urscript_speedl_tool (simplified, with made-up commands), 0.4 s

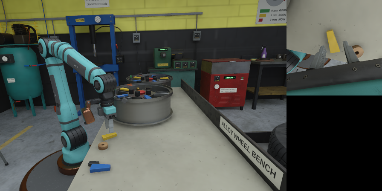R -179 381 747, 0 100 -1, 49 -1 -87, 44. Base. Camera 435, -1 28 96, 100 3 0

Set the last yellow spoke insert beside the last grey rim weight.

speedl(in_tool([0.001, 0.001, -0.001, 0.00, 0.00, 0.00]), a=5)
rq_move(152)
set_base([0.000, 0.000, 0.000])
